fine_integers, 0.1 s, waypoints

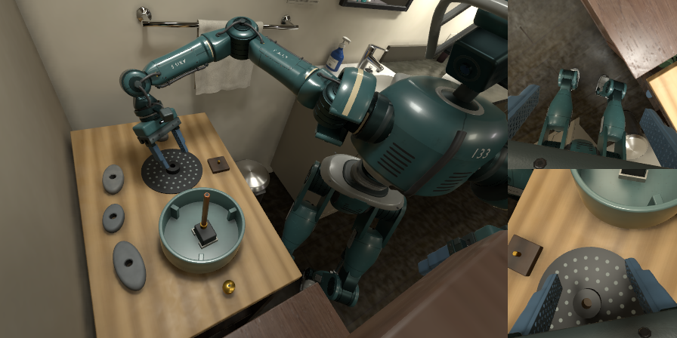R 202 -582 110, 8 51 -86, 99 -16 0, 70. L 356 51 284, 0 0 -100, 0 -100 0, 110. Base. Camera 622 -310 640, -68 -7 -73, -32 92 20
20204,-58206,10966,-20828,-17669,-5799,6963,35643,5051,28413,31406,16,-3,11000,0,0,0

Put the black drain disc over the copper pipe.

17310,-60669,7419,-20835,-16903,-6561,6963,35725,5021,28406,31411,11,-3,11000,-7,-44,6
